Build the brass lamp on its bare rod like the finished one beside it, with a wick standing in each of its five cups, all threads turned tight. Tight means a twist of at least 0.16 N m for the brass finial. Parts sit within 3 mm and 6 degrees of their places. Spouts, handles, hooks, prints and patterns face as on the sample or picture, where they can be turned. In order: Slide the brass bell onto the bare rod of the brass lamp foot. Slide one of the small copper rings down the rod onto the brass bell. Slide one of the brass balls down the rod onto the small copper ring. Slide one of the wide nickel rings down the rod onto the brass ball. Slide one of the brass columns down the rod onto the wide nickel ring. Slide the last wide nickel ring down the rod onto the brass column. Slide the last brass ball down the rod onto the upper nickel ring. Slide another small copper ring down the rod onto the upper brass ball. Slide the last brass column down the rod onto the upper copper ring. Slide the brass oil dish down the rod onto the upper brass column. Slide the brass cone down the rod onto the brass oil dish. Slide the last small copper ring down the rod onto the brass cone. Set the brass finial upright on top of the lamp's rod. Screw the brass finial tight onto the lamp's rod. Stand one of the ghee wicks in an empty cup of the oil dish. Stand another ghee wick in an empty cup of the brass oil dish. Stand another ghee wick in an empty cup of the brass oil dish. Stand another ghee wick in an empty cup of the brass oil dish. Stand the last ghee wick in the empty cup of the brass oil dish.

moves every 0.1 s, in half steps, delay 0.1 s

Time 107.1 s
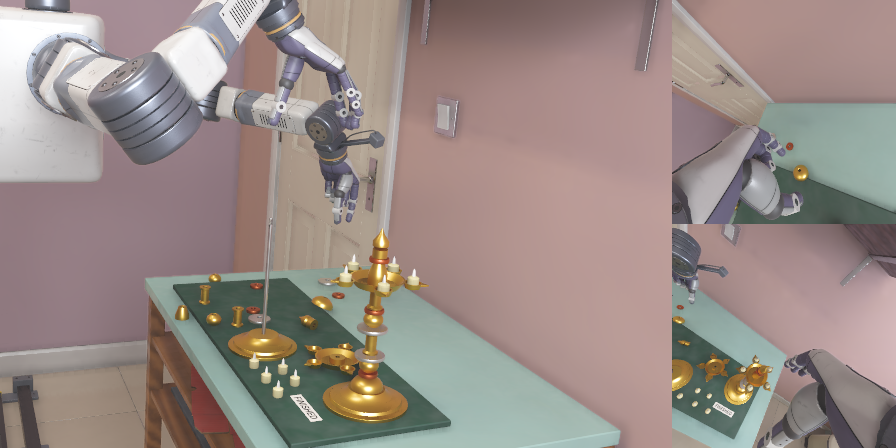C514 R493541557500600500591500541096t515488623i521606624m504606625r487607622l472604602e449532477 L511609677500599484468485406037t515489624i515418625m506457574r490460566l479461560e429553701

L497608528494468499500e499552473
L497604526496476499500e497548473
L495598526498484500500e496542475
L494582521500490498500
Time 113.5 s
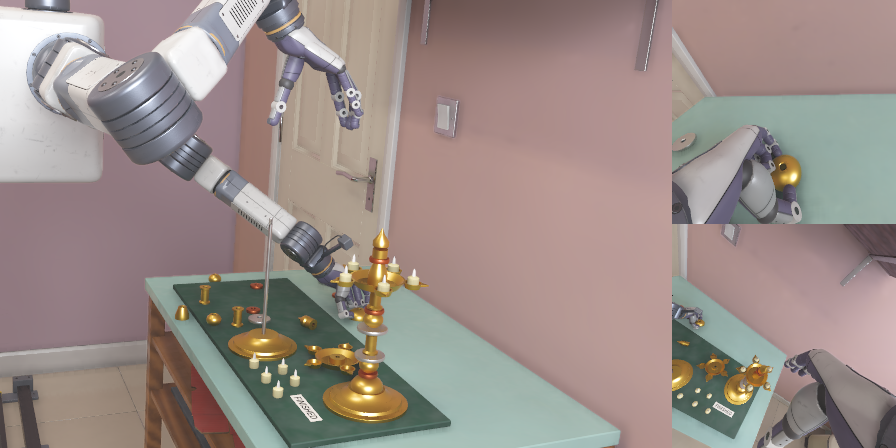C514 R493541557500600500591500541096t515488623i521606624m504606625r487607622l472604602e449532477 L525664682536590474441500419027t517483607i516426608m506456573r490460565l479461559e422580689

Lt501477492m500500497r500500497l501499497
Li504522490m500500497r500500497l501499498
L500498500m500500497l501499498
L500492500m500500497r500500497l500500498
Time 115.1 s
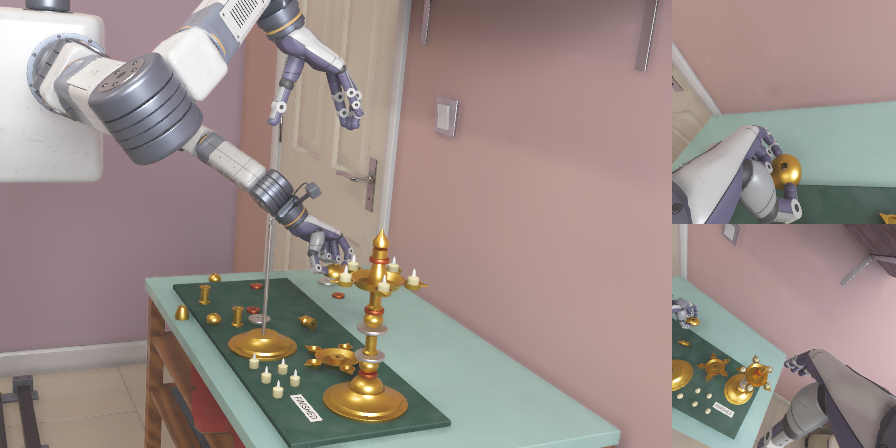C514 R493541557500600500591500541096t515488623i521606624m504606625r487607622l472604602e449532477 L507632663532590469429501429027t518481609i516425608m506455563r490457556l478458551e413569711

L444426439500522502500e492468525
L444426439500522500500e495468519
L446424440498520500500e500468514
L446426440498520502500e504468511
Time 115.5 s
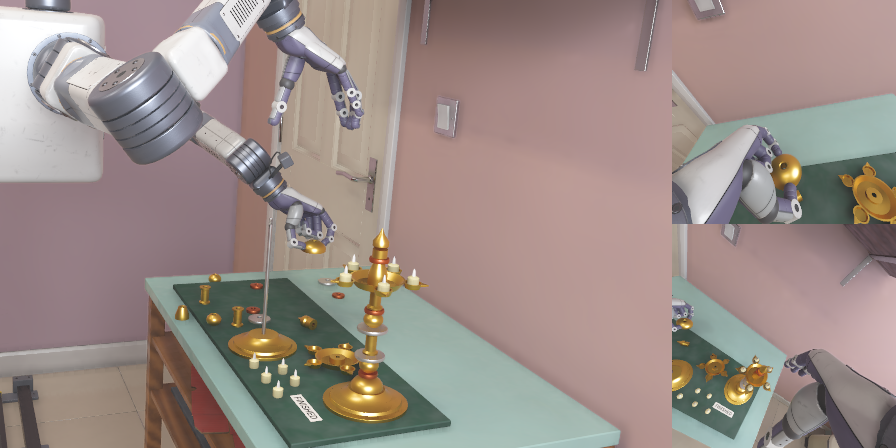C514 R493541557500600500591500541096t515488623i521606624m504606625r487607622l472604602e449532477 L495616650527590465420501440027t518481609i516425608m506455563r490457556l478458551e411562716

L446426440500520502500e507470507
L448424440500520500500e512466502
L450428438500518500500e519466497
L454434439500516500500e524470490
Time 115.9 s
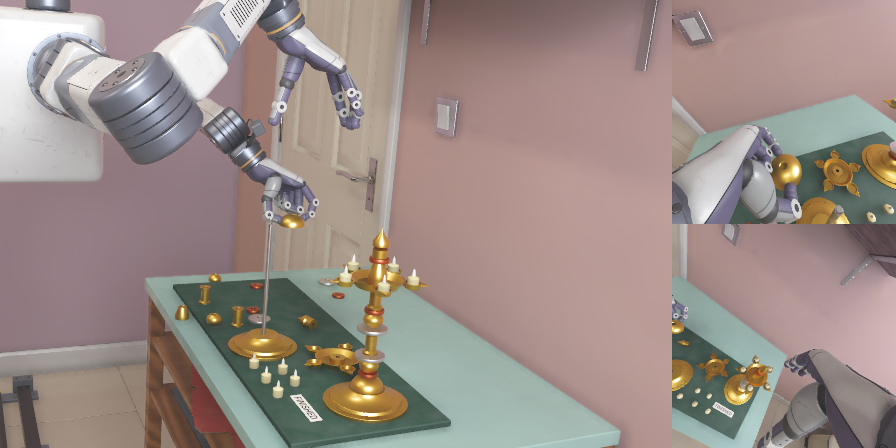C514 R493541557500600500591500541096t515488623i521606624m504606625r487607622l472604602e449532477 L484600637521590462412500452027t518481609i516425608m506455563r490457556l478458551e412555718

L470448440500512502500e532478479
L486464443e538486470
L490488455e529500473
L489506470500502500500e518508479
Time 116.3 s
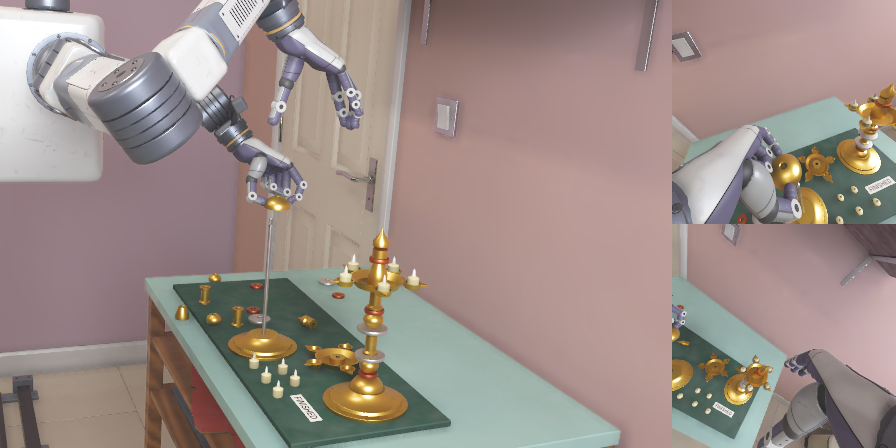C514 R493541557500600500591500541096t515488623i521606624m504606625r487607622l472604602e449532477 L478591625518590460409500458027t518481609i516425608m506455563r490457556l478458551e419551714

L493510484e508508489
L495504493e503504494
Le500502498
hold
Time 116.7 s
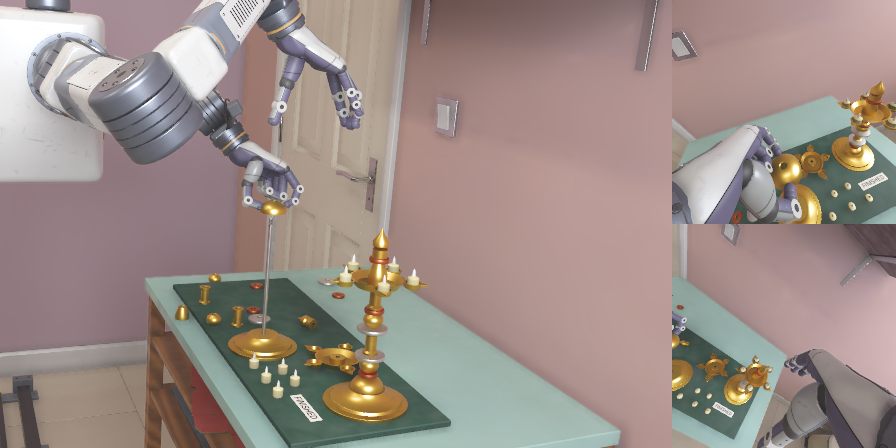C514 R493541557500600500591500541096t515488623i521606624m504606625r487607622l472604602e449532477 L476593622518590460409500459027t518481609i516425608m506455563r490457556l478458551e421552711

L500500500
hold
Lt499478490i504522490
L498504502498500500500
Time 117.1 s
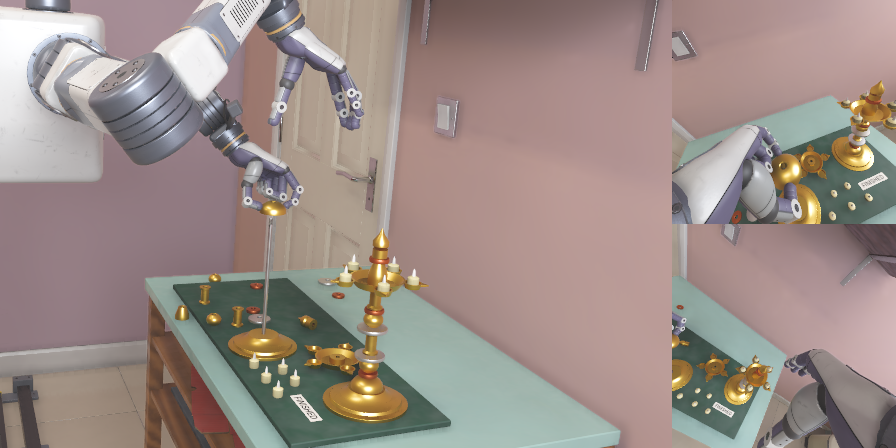C514 R493541557500600500591500541096t515488623i521606624m504606625r487607622l472604602e449532477 L477593622518590460409500459027t518481609i516425608m506455563r490457556l478458551e421552711

L498512502496500501500
L498518502
L500520502
L500522502
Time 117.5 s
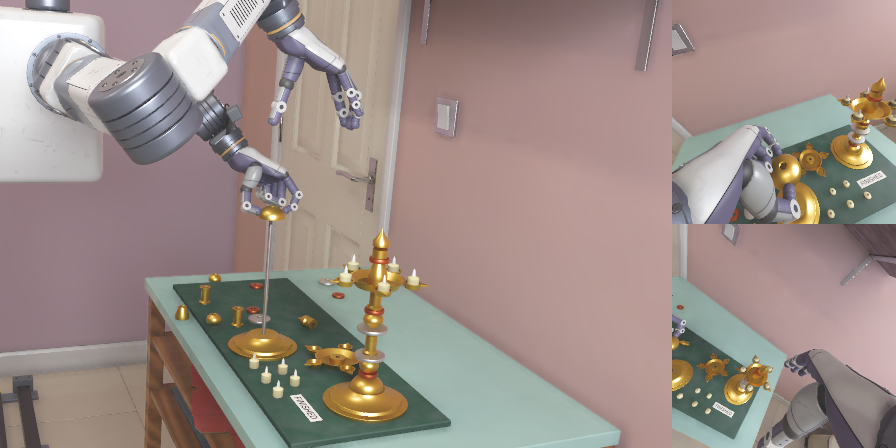C514 R493541557500600500591500541096t515488623i521606624m504606625r487607622l472604602e449532477 L476596622517589458409499459026t516481608i517425608m506455563r490457556l478458551e420555711

L500528500e496512501
L500548500e492522499
L500568500e489536496
L500586500e485546493
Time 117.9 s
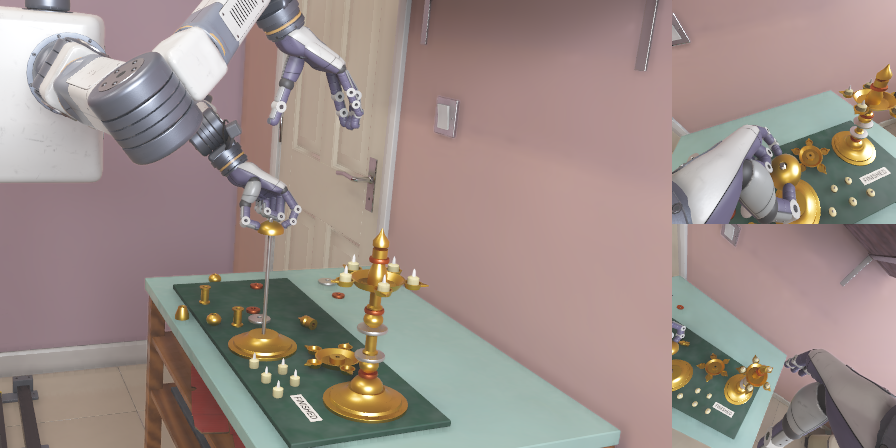C514 R493541557500600500591500541096t515488623i521606624m504606625r487607622l472604602e449532477 L476604622517589458409499459026t516481608i517425608m506455563r490457556l478458551e419558711

L500594500e483550491
L500596500e482550489
L500598500e480550486
L500598500e481550482
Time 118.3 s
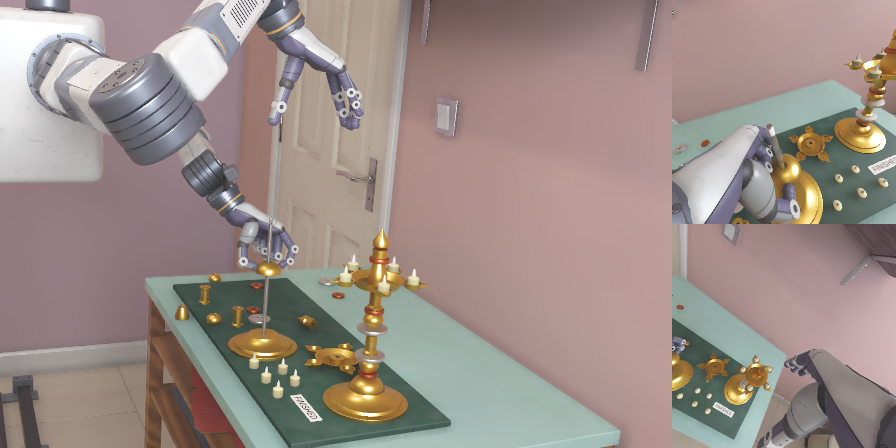C514 R493541557500600500591500541096t515488623i521606624m504606625r487607622l472604602e449532477 L476625622517589458409498459026t516481608i517425608m506455563r490457556l478458551e415568709

L500598500e483548481
L500594500e483544479
L500584500e485538479
L500562500e489528484
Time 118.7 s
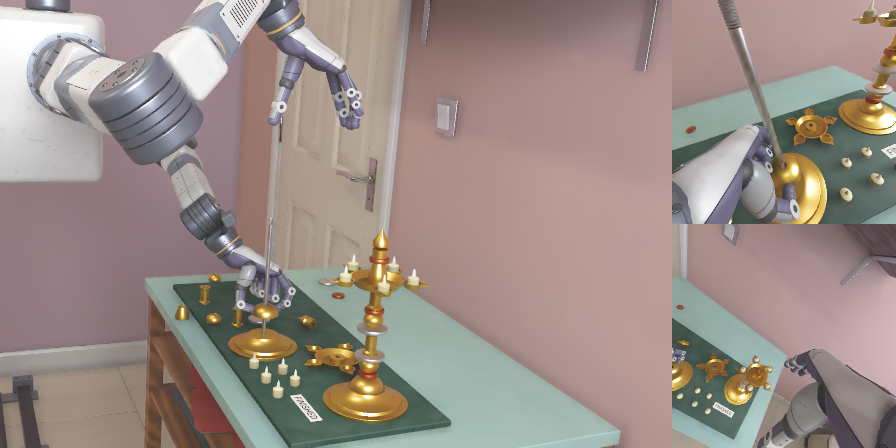C514 R493541557500600500591500541096t515488623i521606624m504606625r487607622l472604602e449532477 L476646622517589458409498459026t516481608i517425608m506455563r490457556l478458551e411579705

L500542500e494520489
L500520500e497510493
L500508500t501483493i503518493e498504498
Lt500494498i501506498
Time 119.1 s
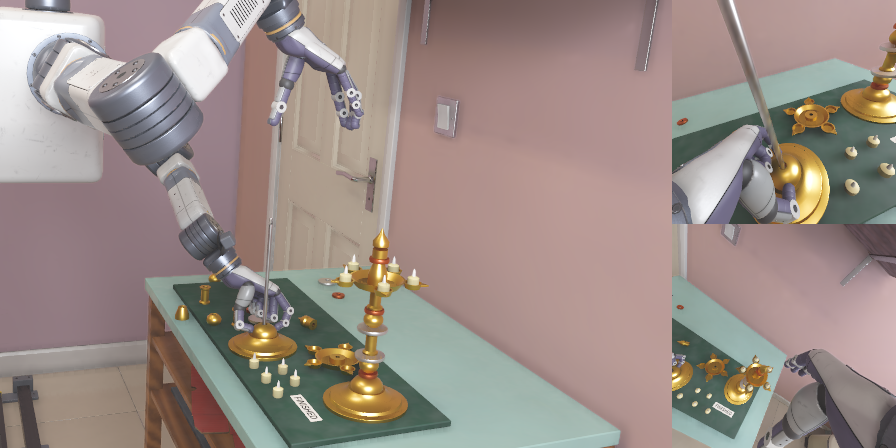C514 R493541557500600500591500541096t515488623i521606624m504606625r487607622l472604602e449532477 L476654622517589458409499459026t516481608i517424609m506455563r490457556l478458551e410583702

L500500500t500501500i500499500
Lt498504500i499497500
Lt499505500i499494502
Lt499508503i498493505m500501505r500502504l500502504
